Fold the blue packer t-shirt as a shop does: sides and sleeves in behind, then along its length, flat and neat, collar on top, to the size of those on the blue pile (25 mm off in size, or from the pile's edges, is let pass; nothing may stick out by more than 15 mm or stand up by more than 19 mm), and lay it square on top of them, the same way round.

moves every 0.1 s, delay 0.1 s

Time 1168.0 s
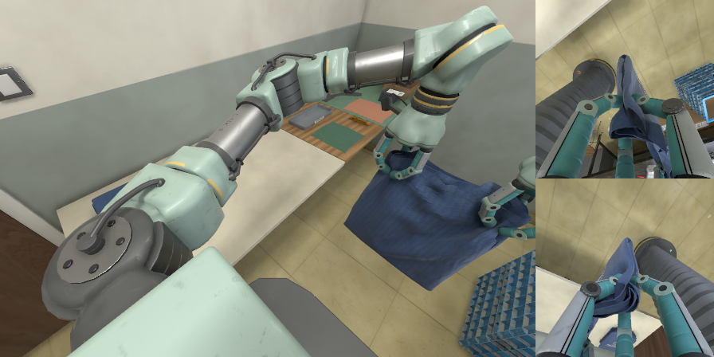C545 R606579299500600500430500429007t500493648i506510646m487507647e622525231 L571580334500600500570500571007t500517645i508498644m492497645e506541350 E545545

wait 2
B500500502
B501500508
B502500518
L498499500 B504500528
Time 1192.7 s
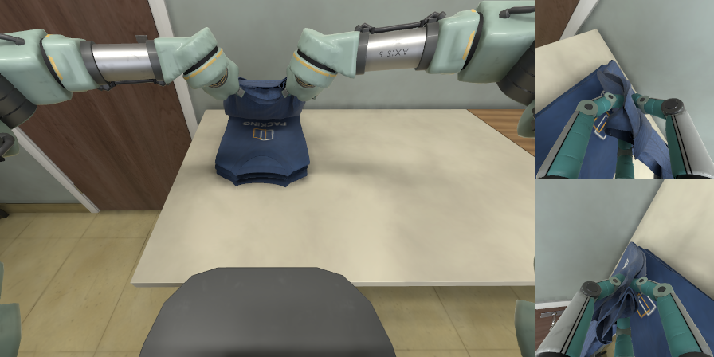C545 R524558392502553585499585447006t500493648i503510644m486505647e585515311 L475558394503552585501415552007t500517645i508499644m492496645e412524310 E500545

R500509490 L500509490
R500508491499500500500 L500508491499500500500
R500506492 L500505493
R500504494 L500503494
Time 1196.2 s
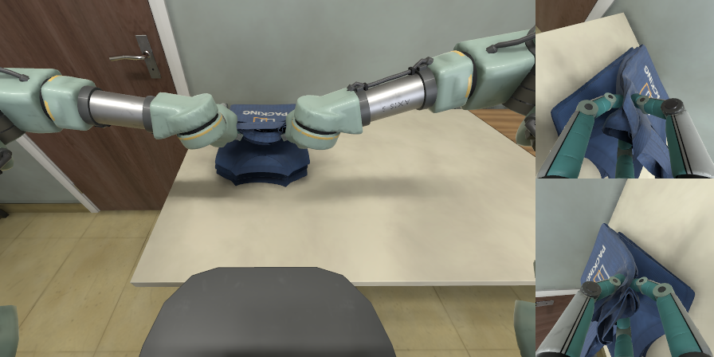C545 R524578372502557582498582443006t500493648i503510644m486505647e587519312 L474578373502557582501418557007t500517645i508499644m492496645e407530309 E500545

hold
R500499498
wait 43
R500499498 L499499497
R499500497 L499500496
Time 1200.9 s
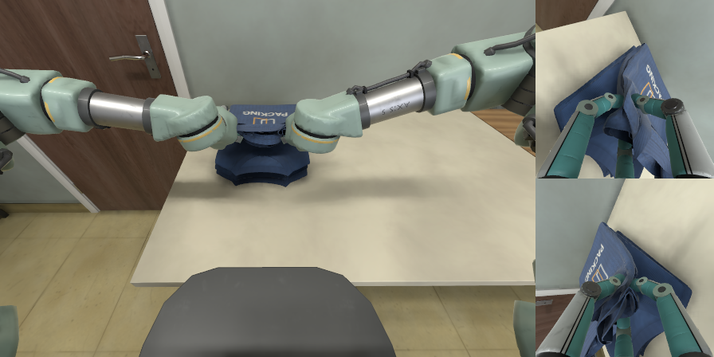C545 R524579371502557582498582443006t500493648i503510644m486505647e587519312 L474579372502557582501418557007t500517645i508499644m492496645e406530309 E500545

R499501495499500499500 L498502494
R499503493 L499503493499500500500
R500504492 L499504492
R500505492499500500500 L500505492499500500500e500499500
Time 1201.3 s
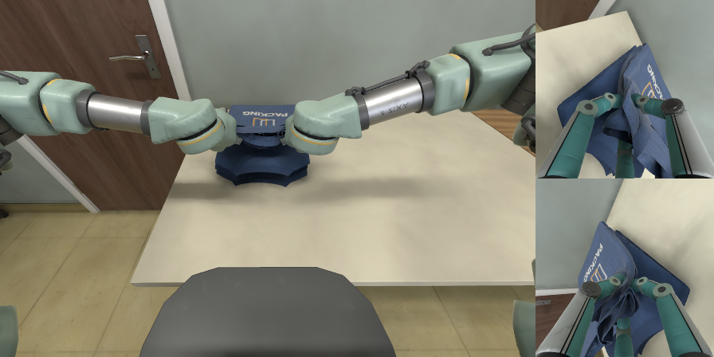C545 R523580370503558581499581442006t500493648i503510644m486505647e586519312 L474580371502558582501418558007t500517645i508499644m492495645e406530309 E500545

R500506493 L500506493499500500500e500498500
R500507493 L500507494e501497500
R500508494499500500500 L500507494499500500500e502499501
R500509494 L500508494499500500500e503498501
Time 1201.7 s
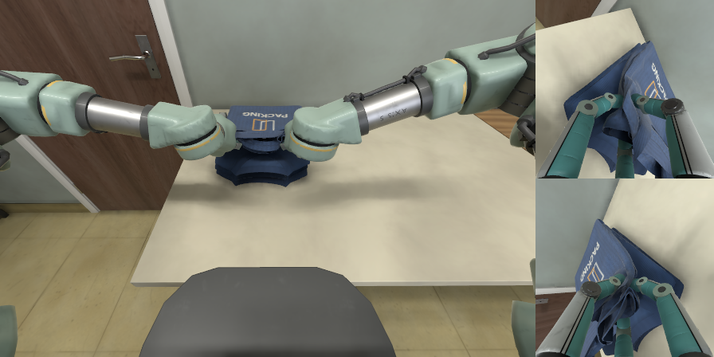C545 R523582368503559581499581441006t500493648i503510644m486505647e586520312 L474582369502559581501419559007t500517645i508499644m492495645e406529309 E500545

R500509495499500500500 L501508495e504495501
R500510495 L501510495e506493501
R501510496 L501510496e508491501
R500510496 L500510496499500500500e510490501
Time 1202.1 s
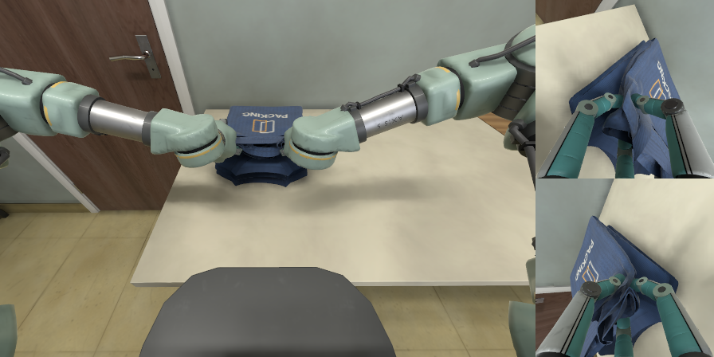C545 R523586366503560580499580440006t500493648i503510644m486505647e585522313 L474586367502559580501420559007t500517645i508499644m492495645e407527309 E500545

R500510497499500500500 L500509497e510489501
R500509498e497503502 L500509497e510489501
R501507498e497500501 L500507498e509490501
R501505499e497499500 L500505499e507493501
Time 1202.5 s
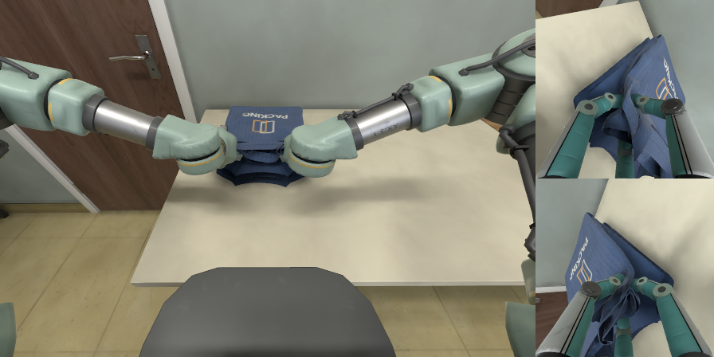C545 R523590365503560580499580440006t500493648i503510645m486505647e585524314 L474590367502560580501420560007t500517645i508499644m492495645e411523309 E500545

Re498500501 Le504496501
R500502499 L500500499
hold
hold
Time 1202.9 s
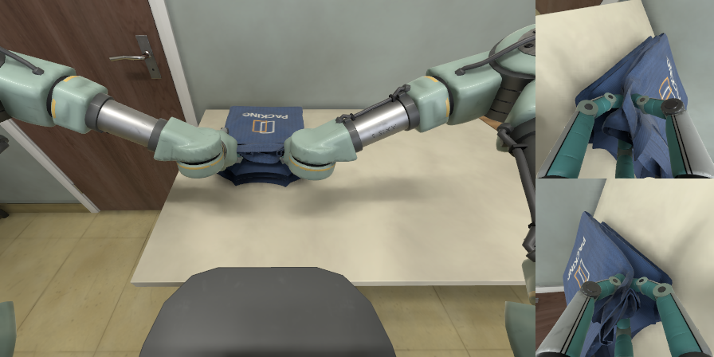C545 R523591366503560580499580440006t500493648i503510645m486505647e583522314 L474591367502560580501420560007t500517645i508499644m492495645e413521309 E500545

hold
hold
hold
L501499499
L501499500
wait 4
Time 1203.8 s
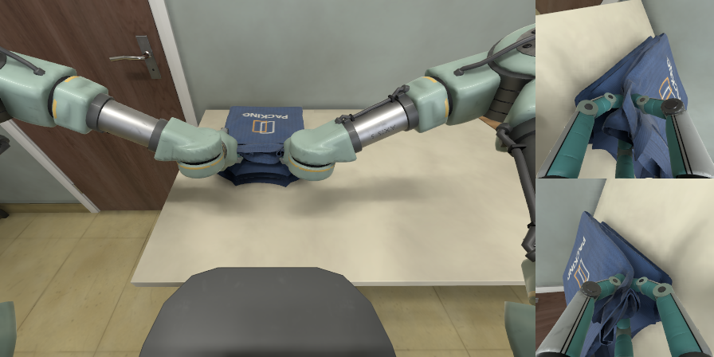C545 R523591366503560580499580440006t500493648i503510645m486505647e583523315 L474592367502560580501420560007t500517645i508499644m492495645e413521310 E500545

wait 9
R500499499500500500500 Le503497500
hold
hold
hold
hold
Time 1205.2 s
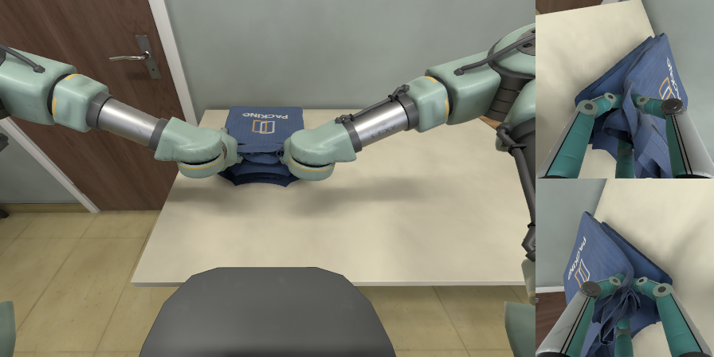C545 R523591365503560580499580440006t500493648i503510645m486505647e583522314 L474592367502560580501420560007t500517645i508499644m492495645e413520309 E500545

Rt500518489i489485489m522490486 Lt500489495i483506490m515509490
R501500499t500502495i503493497m509498494 Lt500499498i497498497m502501496
Rt500484498i519502501m493507498 Lt500511501i513489501m486492501
Rt500480499i524506503m487511500 Lt500515502i519486502m481489502
Rt500477499i524508502m485511500 Lt500515502i521486502m479489502
Rt500486500i513506502m490507501 Lt500507501i512493502m489494501
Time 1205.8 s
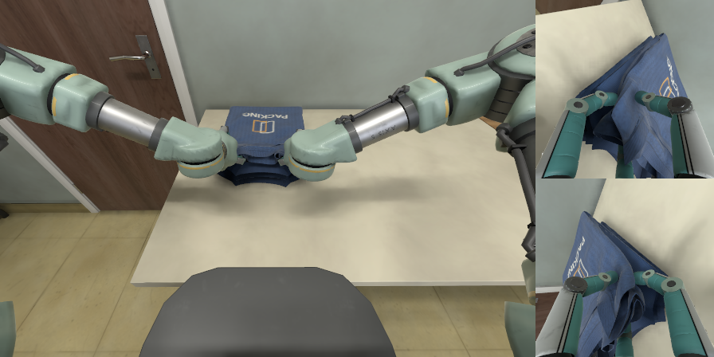C545 R523591365503560580499580440032t500477647i520512646m479512646e583523314 L474592367502560580501420560034t500528646i520488646m479488646e413520309 E500545

Rt500495500i504502500m496503500 Li504498500
Li501499501
Lt500499500
Rm499501501
R500498499 L500498499
R500497499
R501497499 L500497499
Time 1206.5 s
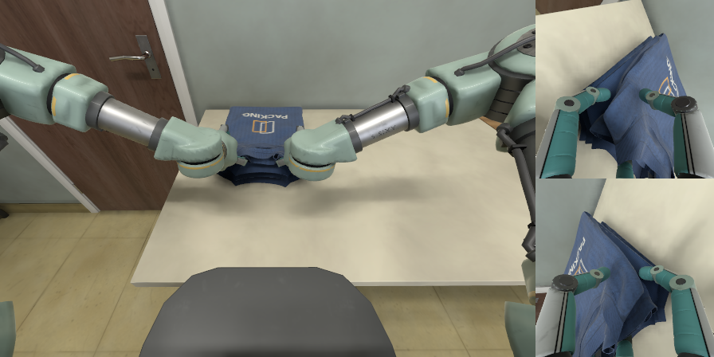C545 R523591365503560580499580440048t500468646i528516646m472516647e583522314 L474591367502560580501420560047t500532647i528484647m472484646e413520309 E500545

R501497499 L499497499
R501497499m501499499
hold
R500497499 L500497499
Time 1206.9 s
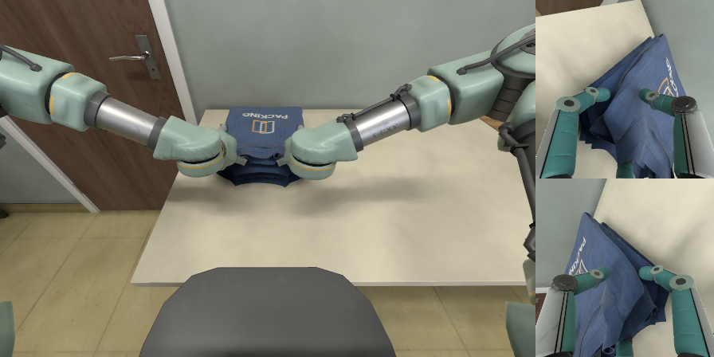C545 R524591365503560580499580440048t500468646i528516646m472517647e584522314 L473591367502560580501420560048t500532647i528484647m472484646e413519309 E500545

hold
R501497499 L500497499
R501497499
L500497499
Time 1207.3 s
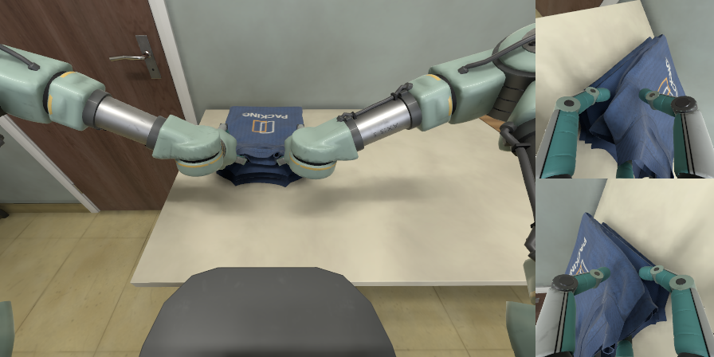C545 R524590365503560580499580440047t500468646i528516646m473516646e584522314 L473590367502560580501420560048t500532647i528484647m472484646e413519309 E500545

hold
R500498499
hold
hold
hold
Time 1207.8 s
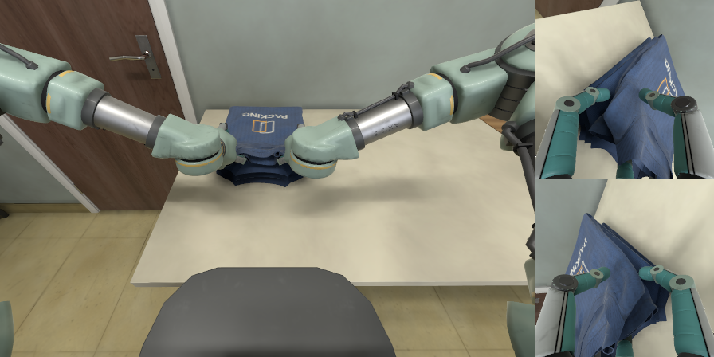C545 R524590365503560580499580440047t500468646i528516646m473516646e584522314 L473590367502560580501420560048t500532647i528484647m472484646e413519309 E500545

R501499498 L500499497
R501499496 L499499496
R502499494 L498499494
R503498493499500501500 L497498493
R503498492 L497498492499500500500
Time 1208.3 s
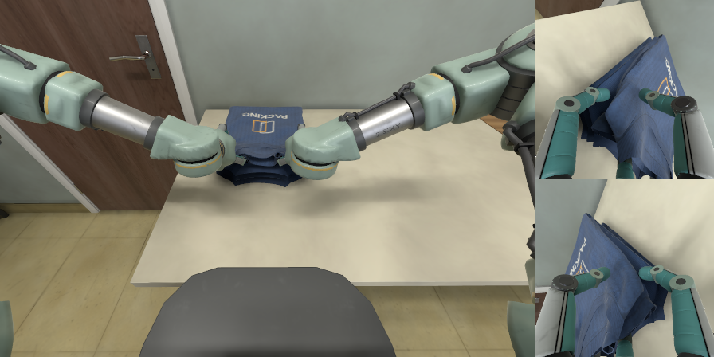C545 R524590364503560580499580440047t500468646i528516646m473516646e584522314 L473590366502560580501420560048t500532647i528484647m472484646e412519308 E500545

R504498491 L497499491
R504499490499500500500 L497499490
R505499489 L496499489499500500500
R505499487499499500500 L495498487
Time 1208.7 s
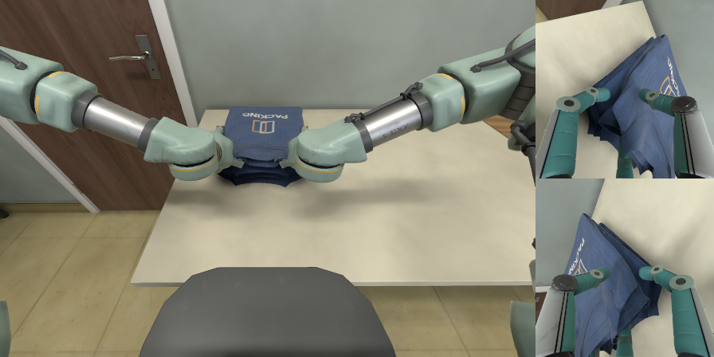C545 R525590361502561579498579439047t500468646i528516646m473516646e586521313 L472590363502561579501421561048t500532647i528484647m472484646e411518308 E500545

R505498486 L495498486
R506499485499500500500e504496497 L495498485499500500500
R506499485498500500500 L495499484
R506499484 L494499484498500500500e496495495
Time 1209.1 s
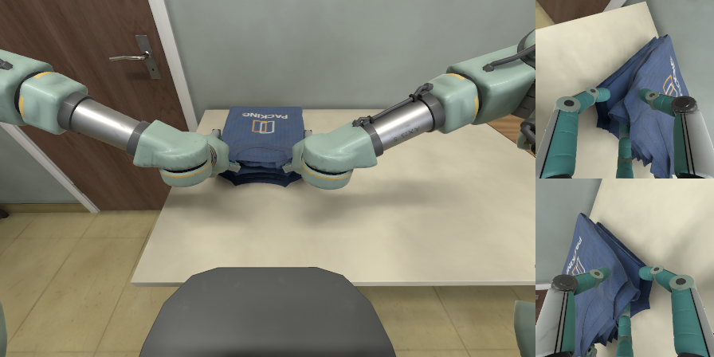C545 R527590357502562578499578438047t500468646i528516646m473516646e588520312 L470590358502562578501421562048t500532647i528484647m472484646e409518306 E500545

R506498484498500500500 L494499483498500501500
R506498483497500500500 L494498483497500501500
R506497483497500500500 L495497482497500500500
R506497483497500500500 L495497481497500500500
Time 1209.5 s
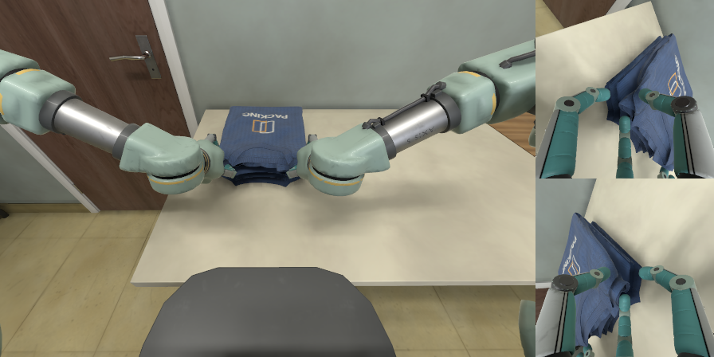C545 R529590351501564576499576436047t500468646i528516646m473516646e590518310 L468590352502564577502423564048t500532647i528484647m472484646e408515304 E500545

R505497484497500500500 L495497482497500500500
R505497485497500500500 L495497482497500500500
R506497486497500500500 L495497484496500500500
R506497488496500500500 L495496486496500500500
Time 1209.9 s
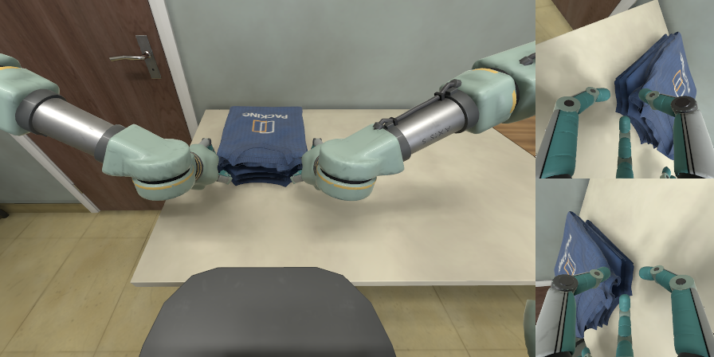C545 R531589346501567574499574433047t500468646i528516646m473516646e592517309 L466589346502567574502426567048t500532647i528484647m472484646e405514302 E500545

R506496490495500501500 L495496489495500500500
R506495492493500500500 L494495491494500501500
R506493493492501500500 L494493493492500501500
R506491494490501500500e512494490 L494491494490500501500e491491488
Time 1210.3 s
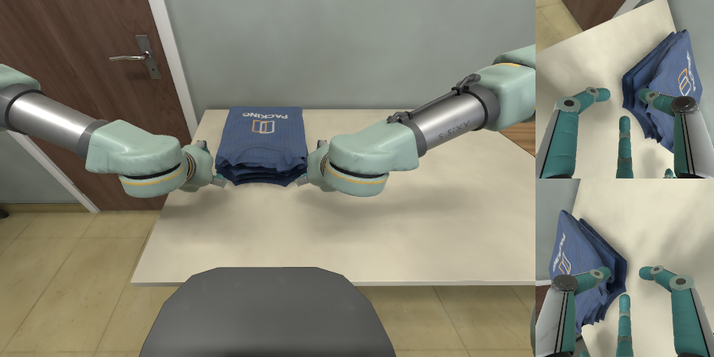C545 R534588343501572569498569428047t500468646i528516646m473516646e596516307 L464588342502572570502430572048t500532647i528484647m472484646e402513299 E500545

R506489495490500501500e514494489 L495489494490500500500e491490487
R507487495490500501500 L494487494490500500500
R507485495490500501500 L495485494490500500500
R506484495489500500500 L495483495489500500500
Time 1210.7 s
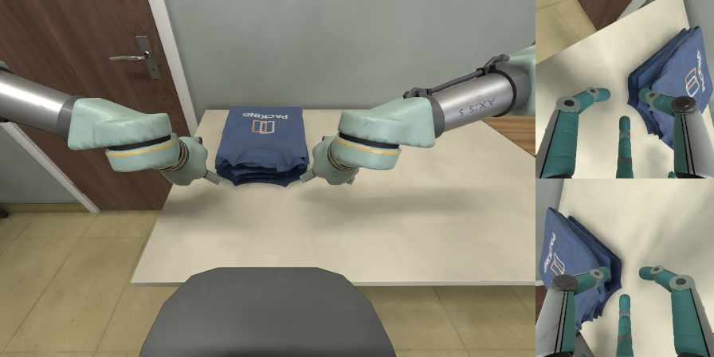C545 R536585341501580560498560420047t500468646i528516646m473516646e600514303 L462585340501580560502440580048t500532647i528484647m472484646e399509295 E500545

R506482496489500500500 L494482495489500500500
R506481497490500500500 L494481496490500500500
R506481497491500501500 L494481496491500500500
R506482497491500500500 L495482497491500501500
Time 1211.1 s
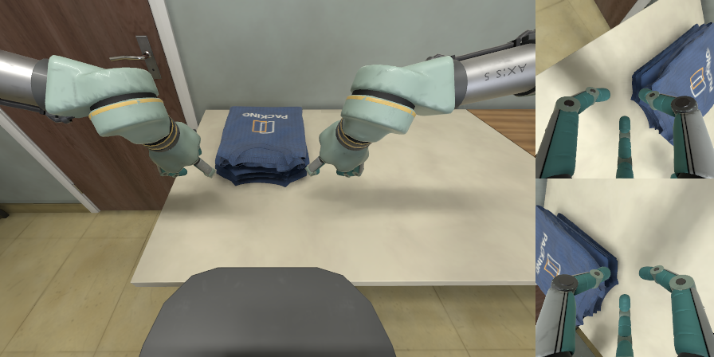C545 R538578339501588548497548412047t500468646i528516646m473516646e605511298 L460579339502588548502452588048t500532647i528484647m472484646e395506289 E500545

R505483498492500500500 L496482498492500501500
R505484499493500500500 L497484499493500501500
R504485499494500500500 L497485499494500500500
R504487499495500500500 L497487498494500500500
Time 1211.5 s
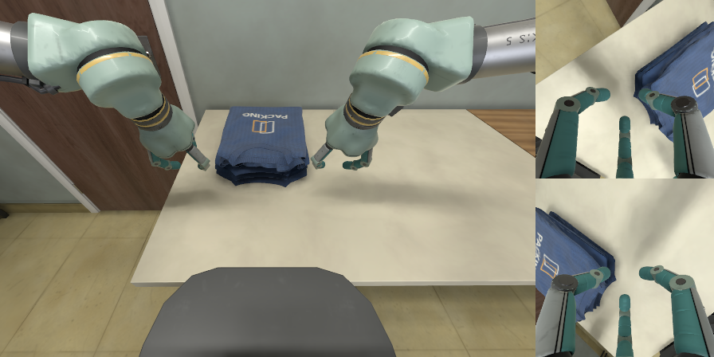C545 R540574339501592540497540408047t500468646i528516646m473516646e606510296 L458574338501591541503459591048t500532647i528484647m472484646e395504287 E500545

R503488499495500500500 L497488498495500500500
R502491499 L498491498496500500500
R502492499497500500500 L499492500
L499495500499500500500
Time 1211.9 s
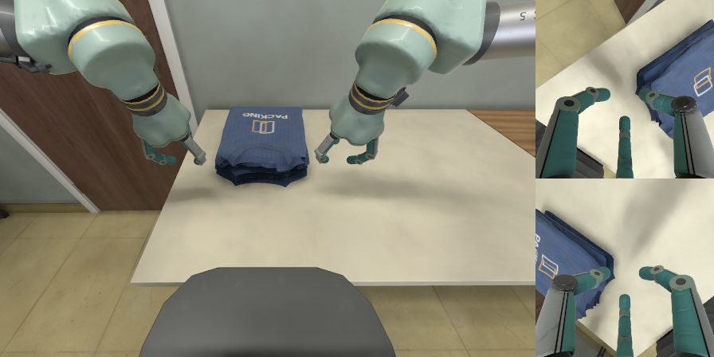C545 R541570339500594535497535406047t500468646i528516646m473516646e606508295 L457570338501594535503465594048t500532647i528484647m472484646e395503286 E500545

hold
hold
hold
R498499503 L502499502
R495499507 L504499507e509497506
